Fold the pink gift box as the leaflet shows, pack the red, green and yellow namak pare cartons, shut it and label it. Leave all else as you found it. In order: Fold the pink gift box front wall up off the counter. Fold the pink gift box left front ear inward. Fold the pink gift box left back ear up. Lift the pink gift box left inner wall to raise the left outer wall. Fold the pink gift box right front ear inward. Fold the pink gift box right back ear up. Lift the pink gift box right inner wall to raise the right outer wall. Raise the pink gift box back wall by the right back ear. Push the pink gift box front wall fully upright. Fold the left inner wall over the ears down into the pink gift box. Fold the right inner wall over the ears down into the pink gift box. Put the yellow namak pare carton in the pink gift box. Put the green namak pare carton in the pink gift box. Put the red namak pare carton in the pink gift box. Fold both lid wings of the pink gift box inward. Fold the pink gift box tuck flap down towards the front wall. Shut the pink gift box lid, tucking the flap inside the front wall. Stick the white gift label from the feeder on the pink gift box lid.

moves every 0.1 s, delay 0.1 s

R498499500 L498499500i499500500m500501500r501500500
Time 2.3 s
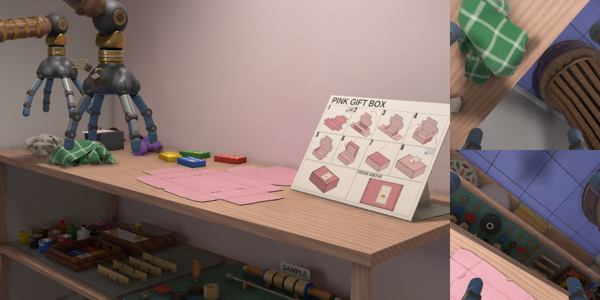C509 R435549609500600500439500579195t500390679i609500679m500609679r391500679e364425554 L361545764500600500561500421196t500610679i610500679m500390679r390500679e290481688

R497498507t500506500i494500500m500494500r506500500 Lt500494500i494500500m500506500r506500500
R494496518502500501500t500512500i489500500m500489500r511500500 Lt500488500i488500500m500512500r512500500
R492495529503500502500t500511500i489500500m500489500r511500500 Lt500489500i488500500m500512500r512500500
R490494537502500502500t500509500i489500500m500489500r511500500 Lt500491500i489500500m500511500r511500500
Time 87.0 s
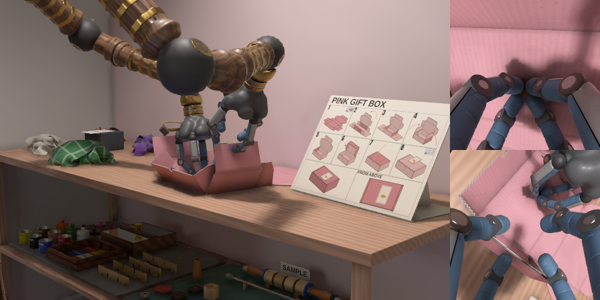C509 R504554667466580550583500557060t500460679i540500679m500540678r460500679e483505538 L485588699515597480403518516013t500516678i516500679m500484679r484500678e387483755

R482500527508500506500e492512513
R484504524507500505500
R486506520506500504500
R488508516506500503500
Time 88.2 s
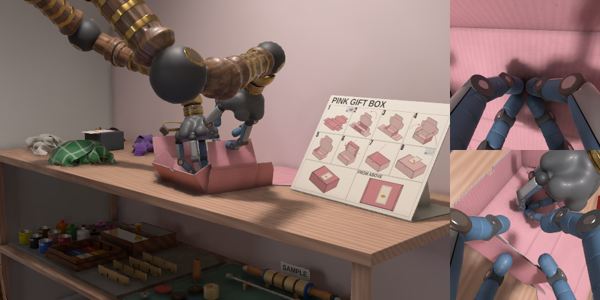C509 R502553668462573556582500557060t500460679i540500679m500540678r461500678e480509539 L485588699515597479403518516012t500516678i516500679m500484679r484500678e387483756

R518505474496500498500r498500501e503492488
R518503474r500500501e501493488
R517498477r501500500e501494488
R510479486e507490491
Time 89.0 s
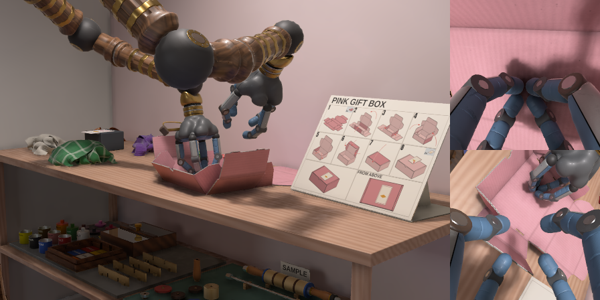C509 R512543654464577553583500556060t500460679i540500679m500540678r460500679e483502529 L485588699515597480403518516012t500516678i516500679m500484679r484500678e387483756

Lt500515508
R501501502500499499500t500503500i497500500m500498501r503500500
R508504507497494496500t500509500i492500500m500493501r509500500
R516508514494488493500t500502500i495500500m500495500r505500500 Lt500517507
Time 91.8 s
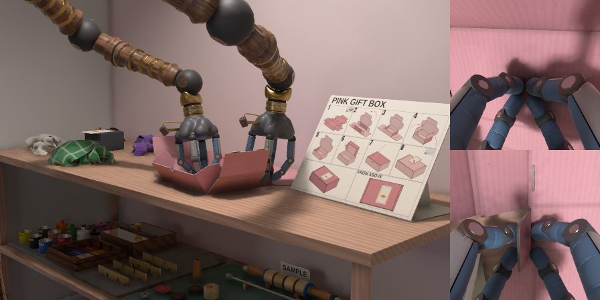C509 R532584685488599496518506598023t500479679i523500679m500522679r478500679e504481596 L485588699515597479403519516012t500515678i516500679m500484679r483500678e386483756

Rt500505500i495500500m500495500r505500500
Rt500505500i495500500m500495500r505500500
Rt500505500i495500500m500494500r505500500
Rt500505500i495500500m500494500r505500500
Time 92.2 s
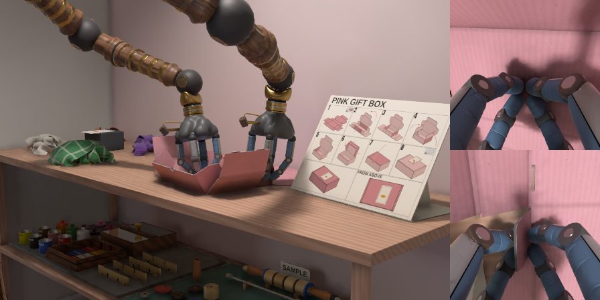C509 R532584685488599496518506598012t500485679i518500679m500517680r483500679e504481596 L485588699515597479403519516012t500515678i516500679m500484679r483500678e386483756

R499500500t500500499i495500500m500499499r506500500
R497498499501499497500t500499499i494500499r506500499
R494495498502499495500t500506498i494500497m500491496r506500497
R491493497503500493500t500514493i484499490m500480489r516500489
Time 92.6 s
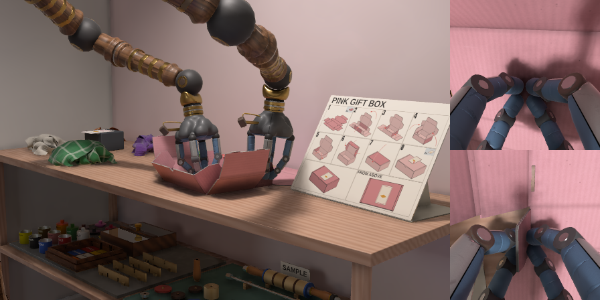C509 R532583685491600497517504598011t500485679i514501680m500516679r487500680e504481595 L485588699515597479403519516012t500515678i516500679m500484679r483500678e386483756

R488492496504500491500t500521488i475498482m499470482r526500481 Lr467496511
R486492495505500490500t500522486i472498479m499468478r530500478
R484492494505501490500i473497480m499469479r528500479
R482493492505501490500t500520487e501503475
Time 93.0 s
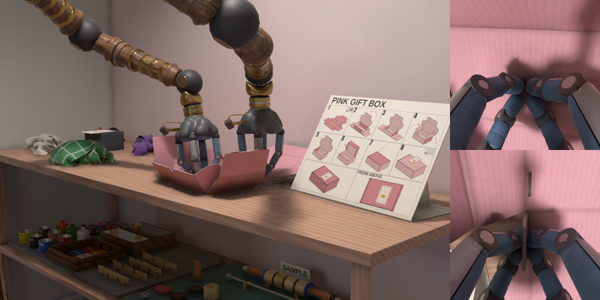C509 R527580684506600504517495598003t500489678i511502678m501512679r489500678e506482583 L485588699515597479403518516013t500516678i516500679m500484679r484500678e386483756

R481495491505500489500m499470480r528501480e500504476
R481498490505500489500e498506477
R481500489505500490500
R481503489504500490500
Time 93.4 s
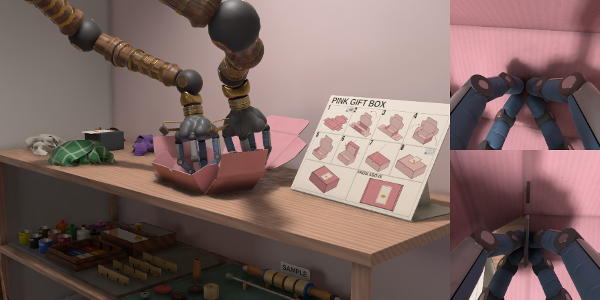C509 R522579680524596513516482597003t500489678i511502678m501512678r490499678e506485571 L485588699514597479403518516013t500516678i516500679m500484679r484500678e386483756

R481506490504501491500i473495481m499471480
R483509491504501492500 Lt500516507
R486510492503500493500
R488510493502500495500
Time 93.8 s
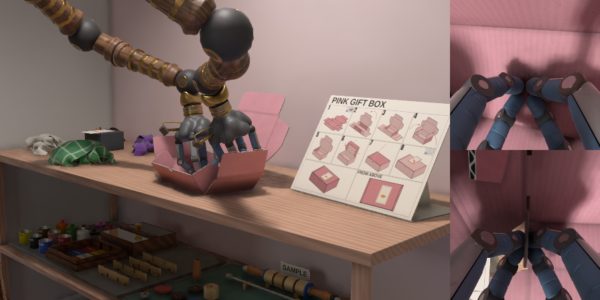C509 R516580677539590521514472595002t500490678i511502678m501511678r490499678e502490563 L485588699515597479403518516013t500516678i516500679m500484679r484500678e387483755

R490511495501500496500
R492511497500500498500i474494481r527503481
R494512498499500500500 Lt500515508
hold
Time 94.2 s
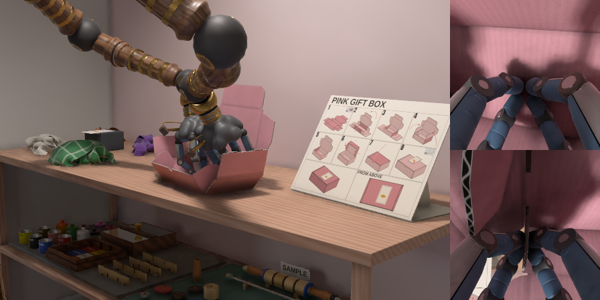C509 R514581675546586524512467594002t500490678i511502678m500511678r490499677e499494560 L485588699515597479403518516013t500516678i516500679m500484679r484500678e387483755

R498509500i473498481m500470480r527501481
hold
Lt500517507
R499508500499500501500 Lr467498511
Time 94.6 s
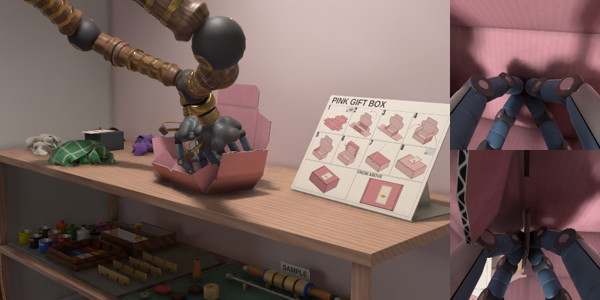C509 R513582675546585524512467594002t500490678i511502677m500511678r490499677e499494560 L484588699514597479403518516011t500514678i516500679m500484679r483499679e387483755

hold
Lt500517507
Rm500471479 Lr467498511
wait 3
R498507498
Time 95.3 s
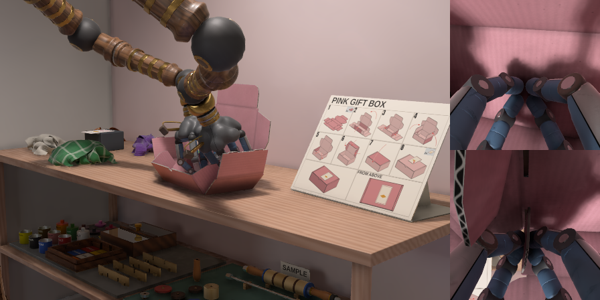C509 R513582675547585524512467594002t500490678i511502677m500511678r490499677e498495560 L485588699515597479403518516012t500515678i516500679m500484679r483500679e387483755

R497506496 Lr467498511
R497507496
R496507497
R496506497498500502500
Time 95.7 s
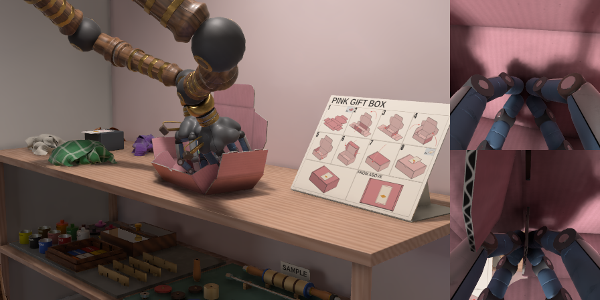C509 R513582674547585524512467594002t500490678i511502678m501511678r490499677e498495559 L485588699514597479403518516012t500515678i516500679m500484679r483500679e387483755

hold
R498505499 Lr468499511
hold
hold
R498506499r527502480
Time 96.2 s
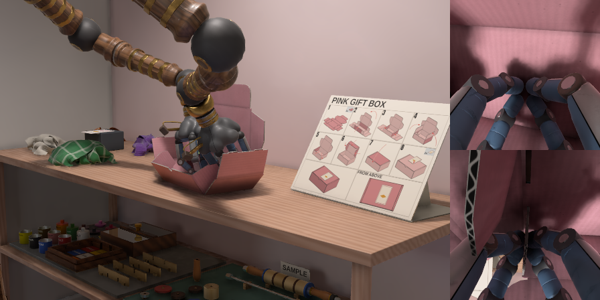C509 R512583674546585524512467594002t500490678i511502678m501511678r490499677e498495559 L485588699515597479403518516013t500516678i516500679m500484679r483500679e387483755

R498507499 Lt500516506
hold
R499507499i473497481r527502481
R499507499 Lr467498511
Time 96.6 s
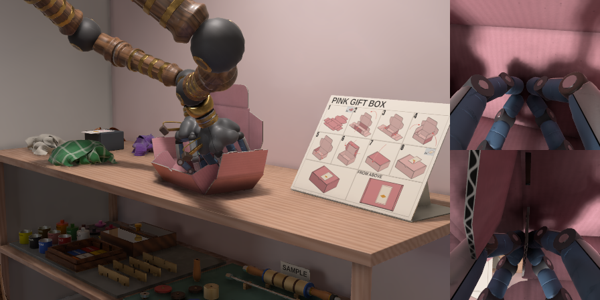C509 R512583674546585524512467594002t500490678i511502678m501511678r490499677e498495559 L485588699515597479403518516014t500517678i516500679m500484679r484501679e387483755

hold
Lt500514507r467497511
hold
L500500501500500500500t500513507
R499508499 L499498501r467497511
L497497502500501498500t500507503
L493483502502501494500t500502501r479500506
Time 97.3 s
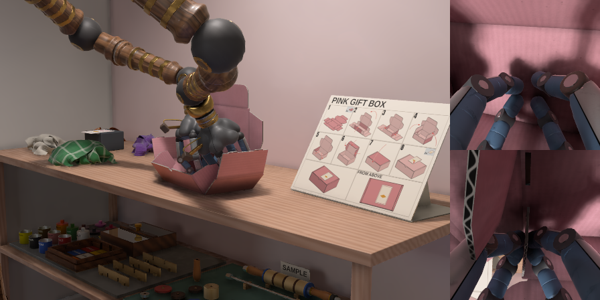C509 R512583674546585524512467594002t500490678i511502677m500511678r490499677e498495559 L485586699515597480403518516022t500525683i516500679m500484679r474498684e387483756

R499507498 L490466501504501490500t500494497r487502503e478487517
R499506499 L482457495504501489500t500490495r516502495e471485520
L473460489504501489500t500491495r526502491e467491517
R499507499 L467472478505501489500t500494497r524501491
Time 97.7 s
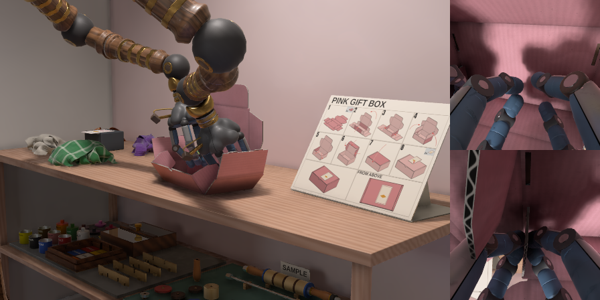C509 R512583674546585524512468594002t500490678i511502677m500511678r490499677e498495559 L481574699526595484406529519019t500522682i516500679m500484679r459499688e377478763

L464484467505501490500
L462497462504501490500t500499500r506500497
R499508498 L462506463505501489500
L463513463505501489500
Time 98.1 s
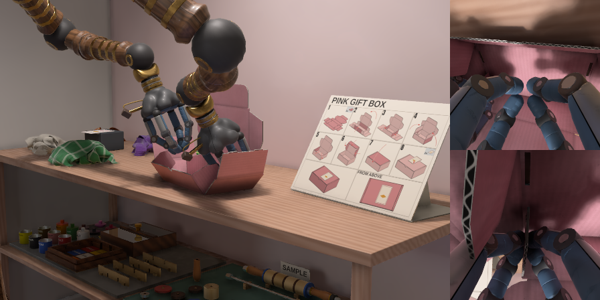C509 R512583674546585524512468594002t500490678i511502677m500511678r490499677e498495559 L466565687542590491413543523014t500517679i516500679m500484679r482500679e362484764

L466519465504501490500e474530481
L479531471504501491500
L494539479503501493500
L510528492
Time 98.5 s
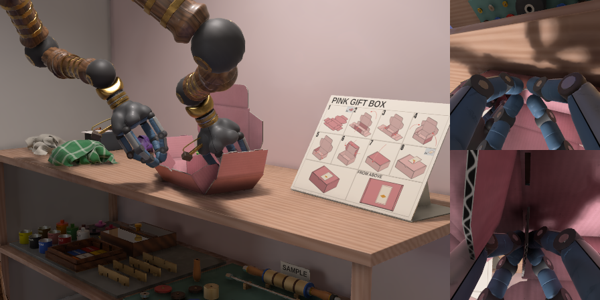C509 R512583674546585524512467594002t500490678i511502677m500511678r490499677e498495559 L453574673556583496421554527014t500517679i516500679m500484679r483500679e350498755

L520511504
L522500510
L519496511
L516495510
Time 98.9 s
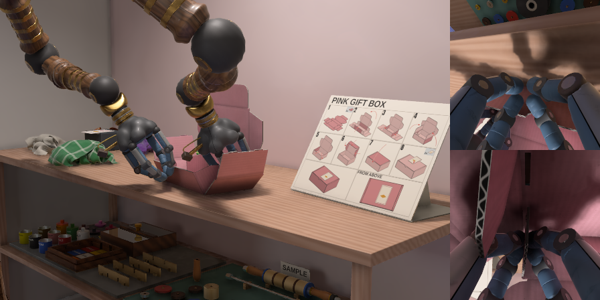C509 R512583674546585524512467594002t500490678i511502677m500511678r490499677e498495559 L460581672558582497422556528014t500517679i516500679m500484679r484500678e353502751

L512495508r499500501
L509496506
Ri474498481r527501481 L506497504501500499500
L503499502
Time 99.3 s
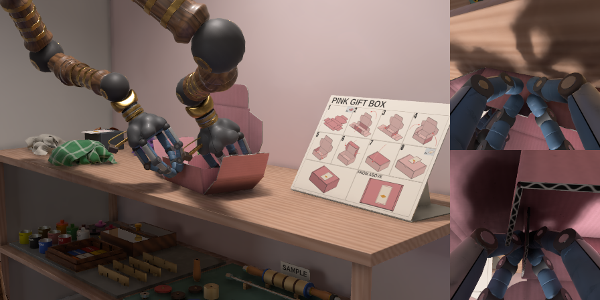C509 R512583674546585524512467594002t500490678i511502677m500511678r490499677e498495559 L466579676558582496422556528014t500517679i516500679m500484679r484502678e356500753

Lr498497501
hold
R499508499
R499508499499500500500 Lr498498501
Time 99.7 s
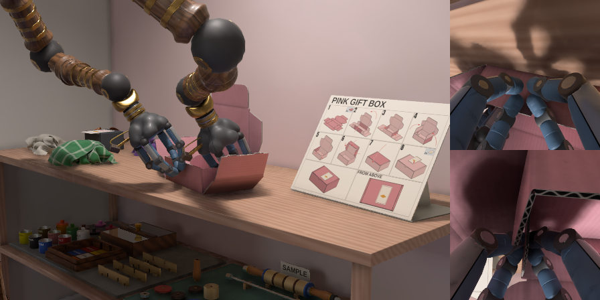C509 R512583674546585524512467594002t500490678i511502677m500511678r490499677e498495559 L466579677558581497423557529014t500517679i516500679m500484679r484501679e356500753

R498509498502504496500
R498510498505507491500 Lr497498501
R497510498506505489500
R498510498506502489500
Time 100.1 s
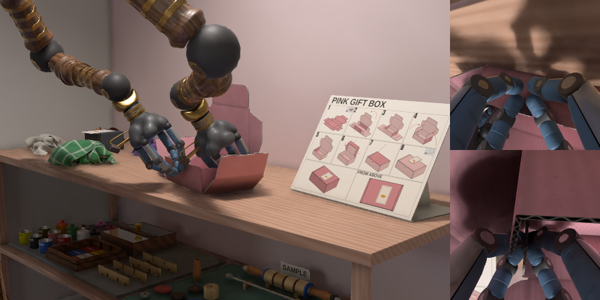C509 R512583674554580525514462591002t500490678i511502677m500511678r490499677e495499558 L466579677558581497423557529014t500517679i516500679m500484679r483499679e356500753

R498510498505500491500
R498510498504500493500 Lr499500500
R499509499502500496500
R499509499
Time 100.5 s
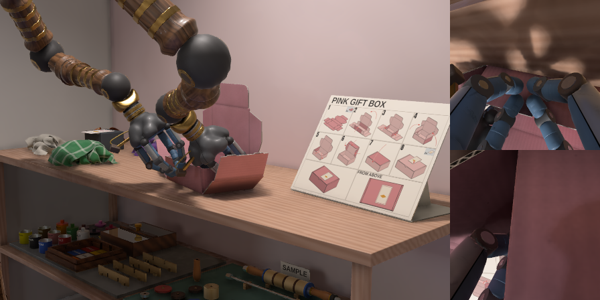C509 R512584674565569531509452587002t500491677i510503677m500512678r490500677e490503556 L466579677558581497423557529014t500517679i516500679m500484679r483499679e356500753

hold
hold
Lr499501501
R499508499
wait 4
L501500500
L502500501r500501500
L503500502r499500500
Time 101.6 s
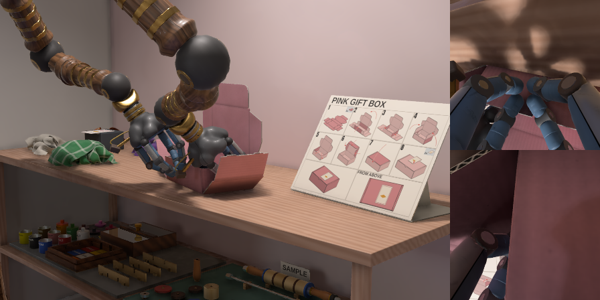C509 R511584674566568531509452587002t500491677i510503677m500513679r489500677e490503556 L467579677558581497423557529014t500517679i516500679m500484679r483500679e356500753

L503500502
hold
hold
Lr496498502
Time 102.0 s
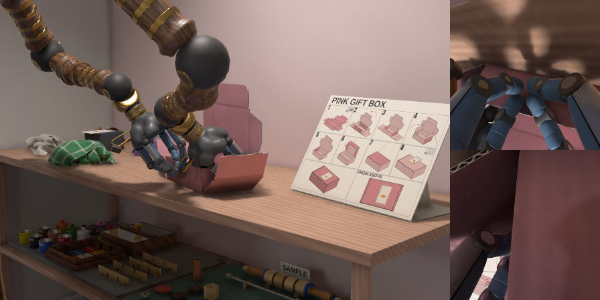C509 R511584674566568531509452587002t500491677i510503677m500513679r489500677e490503556 L467579677558581497423557529014t500517679i516500679m500484679r486501678e356500753

Lr495498502
R500500500
R500503500499500502500 Lr495498502
R500507500498500504500 L501499500r496498501
hold
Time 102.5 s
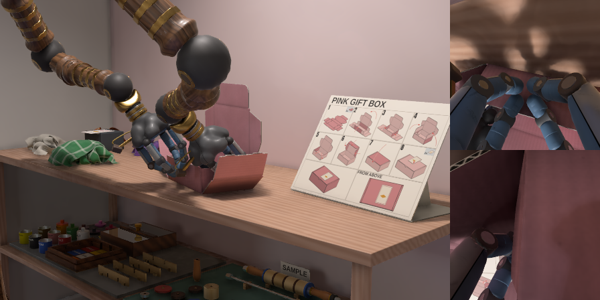C509 R511584674564571530510453588002t500491678i510503677m500512678r490500677e490503556 L468579677558581497423556529014t500517679i516500679m500484679r483500679e357500753

hold
R500507499499500500500
Lr499500501
hold
L502501501501497499500
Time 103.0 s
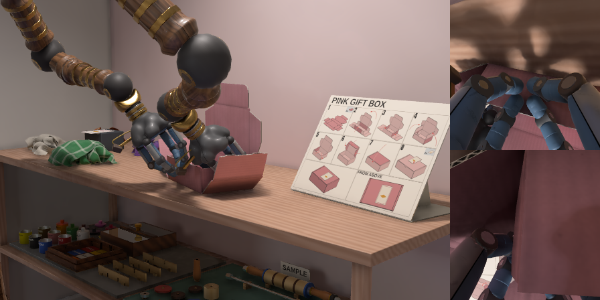C509 R511584674563572530510454588002t500491678i510503677m500512678r490500677e491503557 L468579677558581497423557529014t500517679i516500679m500484679r482499679e357500753

L504501502501494498500r499501501
L505502502502493498500
L506502503502493498500
hold
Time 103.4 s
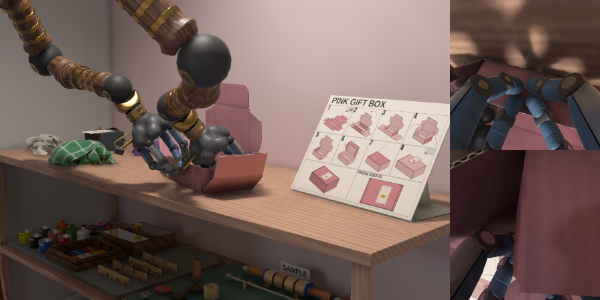C509 R511584674563572530510454588002t500491678i510503677m500512678r489500677e491503557 L469579678560580503422558524014t500517679i516500679m500484679r484500679e356504749

hold
hold
R499508498501500497500 Lm499498501r496499502
R499508498502500494500 Lm498498501
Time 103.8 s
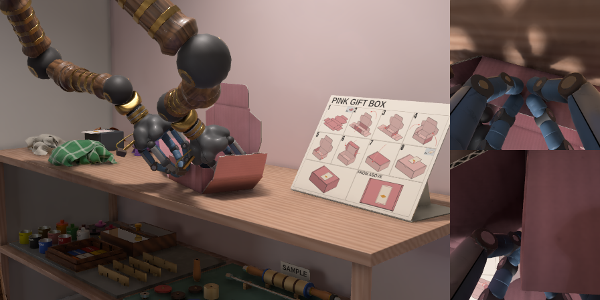C509 R511584674563572530510454588002t500491678i510503677m500512678r489500677e491503557 L470579679561579506422558522013t500517679i516500679m501484678r484500678e355506747

hold
Lm498497501
R499508498500500498500 Lr495499502
hold
R500508499500500498500 Lm497497501
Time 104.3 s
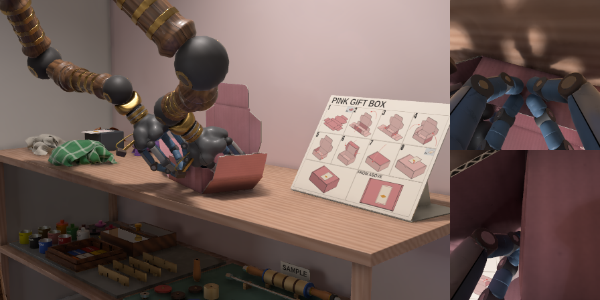C509 R511584674566568531509452587002t500491677i510504677m500512679r489500677e490504556 L470579679561579506422558522013t500517679i516500679m501484678r484500678e355506747

R500507499
Lm497496502
Lr495498503
hold
Lm497496502r494498503
hold
Lm497496502
hold
L500499501500499500500r494499502
L490497502498498501500
L481493505494496502500m497496502
L480484514485491507500m499498501r500500499
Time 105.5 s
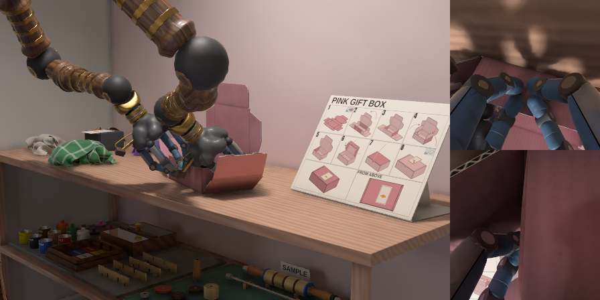C509 R511584674566568531509452587002t500491677i510504677m500512679r489500677e490504556 L468579679560580506421558520016t500517679i516500679m499482680r480499680e354505748

L484476522477486511500m502502499r504501498
R500507499 L491470529474484513500
R500508498 L496467533473485513500m502503499
L499465535473485512500r502500500e479487510
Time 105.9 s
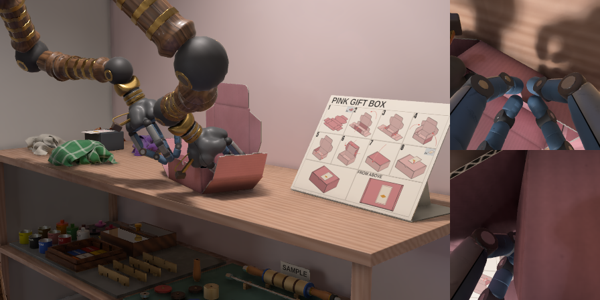C509 R511584674567568531508452587002t500491677i510504677m500512679r489500678e490504556 L461570688549587491413548488016t500517679i516500679m499482680r481500679e343499755

L500464536473484512500e480496502
L499464536473484513500e486494504
L499464538472484513500e490491506
L499469542472483513500
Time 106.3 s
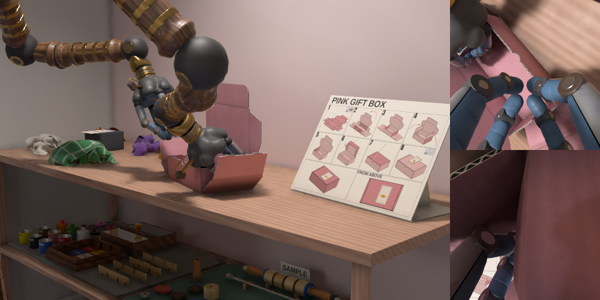C509 R511584674567568531508452587002t500491677i510504677m500513679r489500678e490504556 L460554703538586466414519452014t500517679i516500679m500483679r483500679e334494758

L498477546472483513500
L497490549471483513500
L498503551471483513500
L498514550472483513500
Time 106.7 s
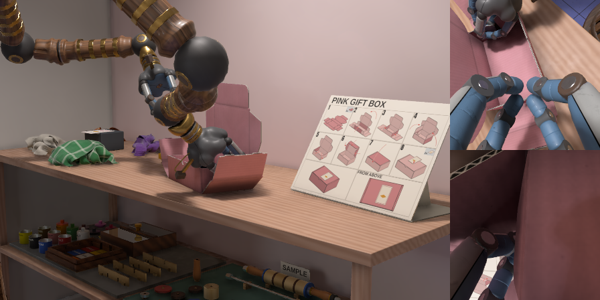C509 R511584674567568531508452587002t500491677i510504677m500513679r489500678e490504556 L458544722534573440430477432014t500517679i516500679m500483679r483500679e330494758

L497520548473483513500e514508494
L497520543482488509500e517502500
L498518538493495503500e518497504
L499514529
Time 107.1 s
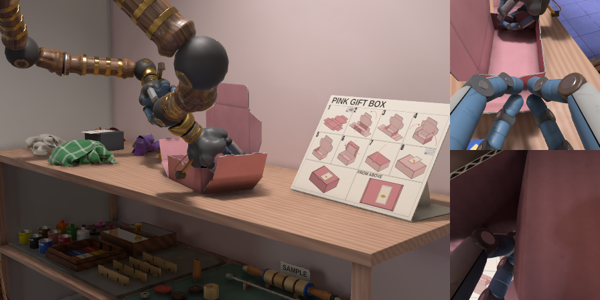C509 R511584674567568531508452587002t500491677i510504677m500513679r489500678e490504556 L457551744539553424453440435014t500517679i516500679m500483679r483500679e336497756

L499510522
L499506513
hold
hold
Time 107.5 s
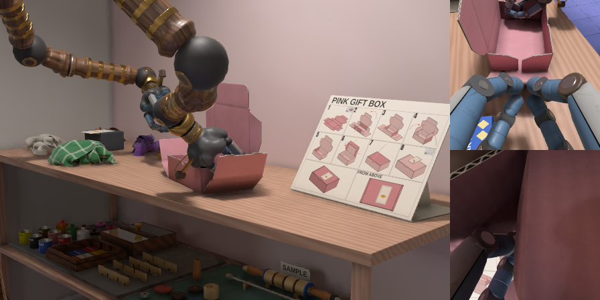C509 R511584674567568531508452587002t500491677i510504677m500513679r489500678e490504556 L456556755539551424454439435014t500517679i516500679m500483679r483500679e341495757

hold
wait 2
L500499498
hold
hold
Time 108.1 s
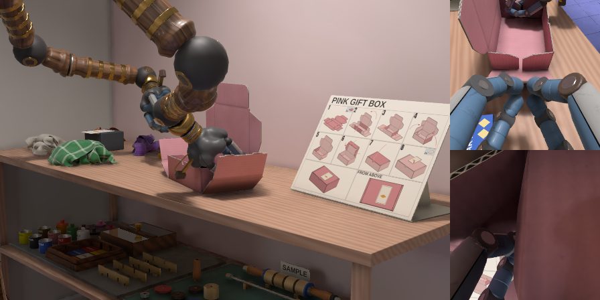C509 R511584674567568531508452587002t500491677i510504677m500513679r489500678e490504556 L456556754539552424454440435014t500517679i516500679m500483679r483500679e341495757

hold
Lt500495499i502500501m500499501r499500501
Lt500483496i503498503m500498503r498499503
Lt500468490i511497508m499490508r490498508
Lt500461482i512496508m499489508r489497508
Li506497505m499494505r494497505
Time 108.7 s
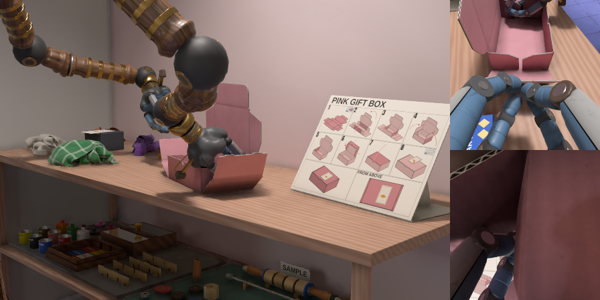C509 R511584674567568531508452587002t500491677i510504677m500513679r489500678e490504556 L456556754539552424454440435002t500500676i521498683m500479683r479499683e341495757

Lt500485490m500498502r498498501
Rt500517488i476496482m499470479r527500481 Lt500492494i501499501m500501500r496499501
Ri476495482r526501481 Lt500497497i500500499m500506497r498500500
Rm498470479 Lt500502501i497502488m500507487r502502489
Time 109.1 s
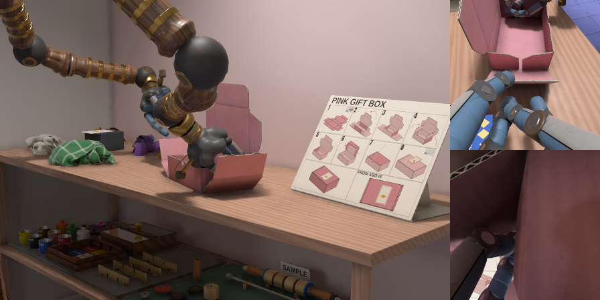C509 R511584674567568531508452587002t500491677i510504676m500513679r489500678e490504556 L456556754539552424454440435000t500476664i528495688m499468690r472496688e341495757

Ri477494482m498471479 Lt500514509i498504467m501504466r503503468
Rt500516488r525502481 Lt500519513i503504451m501497453r494503450
Rm497472479 Lt500519513i513503458m501500454r488502457
Ri478493483 Li511501480m501500468r490501479
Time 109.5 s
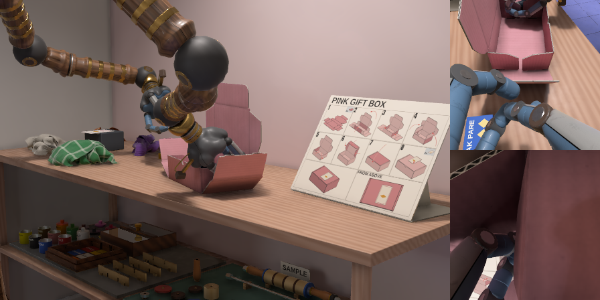C509 R511584674567568531508452587002t500491677i510504676m500513678r489500677e490504556 L456556754539552424454440435000t500481667i521499656m499466666r477499657e341495757

Rt500515489r524503482 Lt500509505m500496489r494500496
Ri479492483m496473480 Lt500507504i504500497m500496496r497500497
Ri478493484m497472480r524502482 Lm500498498
Rt500516489i478494484r525502482 L500505497
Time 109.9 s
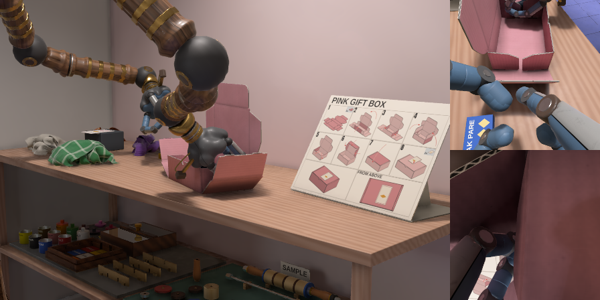C509 R512584674566568531508452587002t500491676i510504675m500513678r489500676e490504556 L456556754539552424454440435012t500499678i532500635m500467633r466500635e340495757

R499507498i477494484m498471480r525501482 L501513496r500500499
Ri477495484r526501482 L502517495
Rt500517489i476495484m499470480 L502518495
L502518495
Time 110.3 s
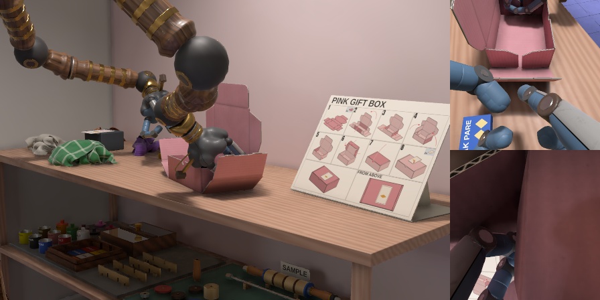C509 R512584674566568531509452587002t500491676i510504675m500513677r489500676e490504556 L457561754539552424454440435015t500500679i534500632m500466632r466500632e342497756

Rr527500482 L502517495
L504517489e509503497
Ri475496484m500469480 L508517482e509505496
L512507476
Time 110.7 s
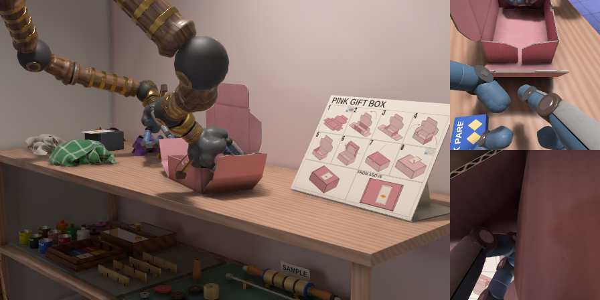C509 R511584674566568531509452587002t500491676i510504675m500513678r489500677e490504556 L458569751539552424454440435015t500500679i534500632m500466632r466500632e345500754

L513495472501500501500
L512488473
L511488475
L513489475e502501499
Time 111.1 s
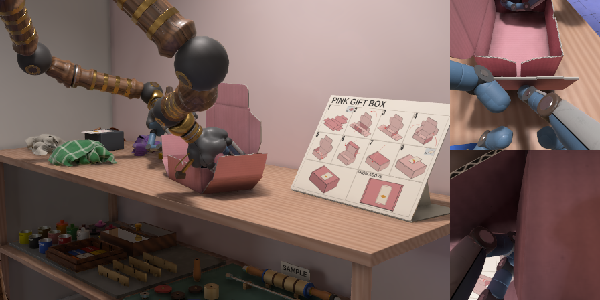C509 R511584674566568531508452587002t500491676i510504676m500513679r489500677e490504556 L464569740538553424454440435015t500500679i534500632m500466632r466500632e345502751

L514489473e504501499
L514494472e505504496
L513500471e507506494
L512509474499500499500e510508491
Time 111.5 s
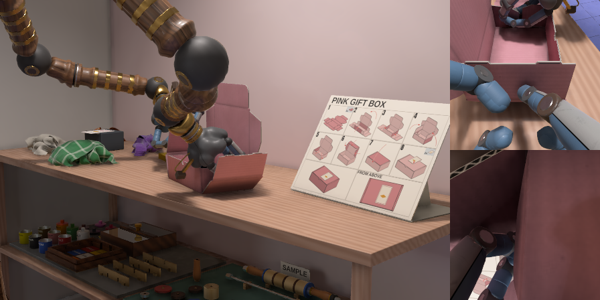C509 R511584674566568531508452587002t500491676i510504676m500513679r489500677e490504556 L469565729538553424454440435014t500500679i534500632m500466632r466500632e346503750

L510517479498500499500
L509518481502500501500
L509513481507500503500
L508508481512500506500
